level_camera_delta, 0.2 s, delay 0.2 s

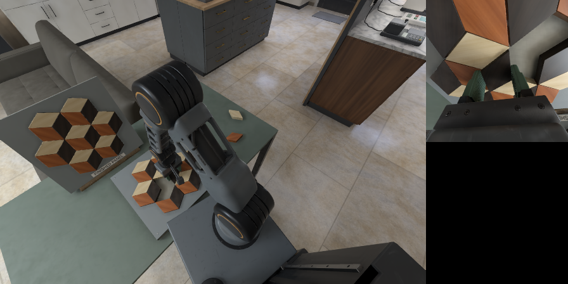R -180 716 340, 0 100 0, -69 0 -72, 51. Base. Camera 1600, 0 82 57, 100 0 0

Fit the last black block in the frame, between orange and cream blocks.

R500501500500500500517 B500500500
